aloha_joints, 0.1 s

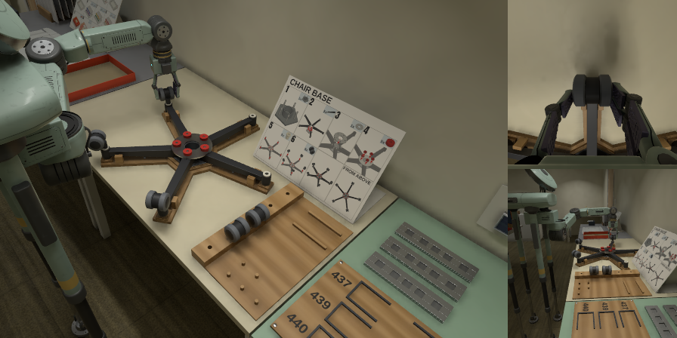R joints -75 109 89 87 71 92 -85, 706 271 100, 0 0 -100, 95 -32 0, 61. Torso joints 532. Base. Camera 38 -827 828, 55 51 -66, 71 -70 6
[-1.308, 1.906, 1.545, 1.522, 1.236, 1.612, -1.475, 0.51, 0.532, 0.000, 0.000, 0.000]

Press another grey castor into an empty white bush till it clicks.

[-1.306, 1.905, 1.546, 1.520, 1.234, 1.614, -1.475, 0.56, 0.532, 0.000, 0.000, 0.000]
